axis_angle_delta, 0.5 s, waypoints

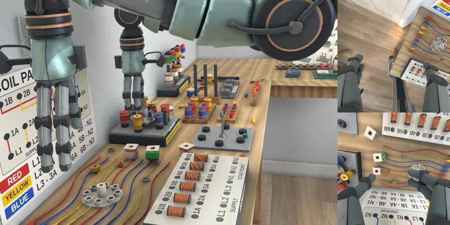R 514 -283 990, 0 0 -100, 14 99 0, 69, tips 0 -49 146, 12 37 139, -12 37 139. L 599 130 1081, 0 0 -100, 0 -100 0, 126, tips 0 75 145, 12 -74 147, -12 -74 147. Base. Camera 466 649 1288, -3 -95 -32, -100 5 -5

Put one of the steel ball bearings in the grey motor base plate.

right position: -0.3 2.5 -8.4; rotation: -0.04 -0.05 -1.00 5.8; gripper: 3.5; thumb: 0.0 2.0 -1.6; index: 0.0 -1.5 -0.8; middle: 0.0 -1.5 -0.8
left position: 0.0 0.0 0.0
base: 0.0 0.0 0.0
